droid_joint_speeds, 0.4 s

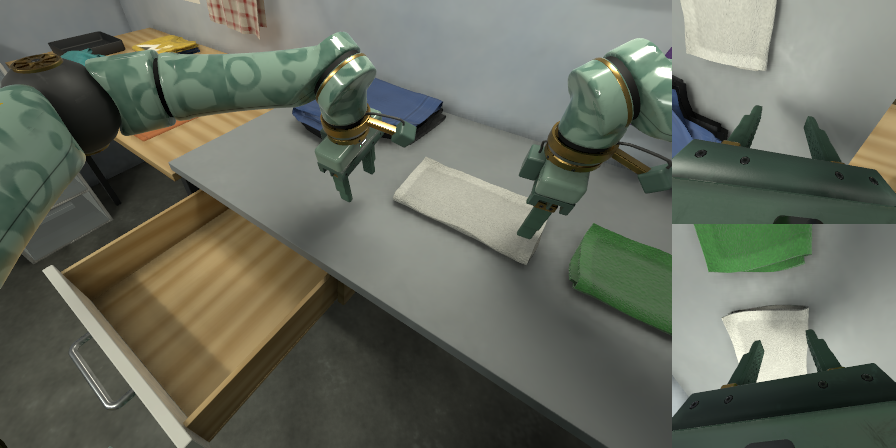R joints 115 20 -104 74 -114 94 123, 640 -120 900, 16 -3 -99, -98 14 -16, 59. L joints 106 35 -92 91 -127 91 104, 625 161 893, 28 -7 -96, -92 27 -29, 60. Torso joints 211. Base. Head 22 46. Camera 199 30 1245, 64 26 -72, 38 -93 0

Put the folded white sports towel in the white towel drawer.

[-0.04, -0.08, 0.00, 0.01, -0.05, 0.03, 0.32, 0.46, 0.01, -0.73, -0.06, -0.97, 0.19, 0.18, -0.35, 0.46, 0.000, 0.000, 0.000, 0.000, 0.00, 0.00]
